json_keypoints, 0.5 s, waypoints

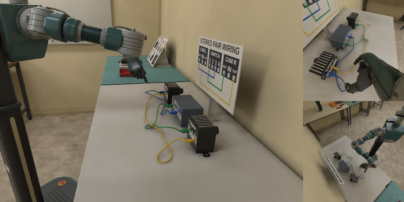R 511 -292 153, 52 -11 -84, -64 -71 -30, 45, tips 16 6 123, 15 88 124, 7 44 74, -10 41 65, -22 40 58. Base. Camera -338 -1027 463, 72 59 -37, 63 -77 0
{"arm": {"points": [448.0, -277.9, 254.3, 531.9, -268.4, 162.9, 490.2, -314.7, 143.2], "thumb": [15.7, 5.5, 123.0], "index": [14.9, 87.9, 123.7], "middle": [6.5, 43.9, 73.7], "ring": [-9.9, 40.6, 65.2], "little": [-21.8, 39.9, 57.9]}, "base": [0.0, 0.0, 0.000]}

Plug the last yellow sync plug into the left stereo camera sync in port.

{"arm": {"points": [447.6, -276.6, 257.5, 530.8, -265.2, 165.4, 487.9, -313.2, 145.4], "thumb": [15.0, 4.6, 123.1], "index": [14.9, 89.3, 124.0], "middle": [6.5, 43.3, 73.3], "ring": [-10.0, 40.6, 65.4], "little": [-21.0, 38.8, 59.8]}, "base": [0.2, 0.1, 0.000]}
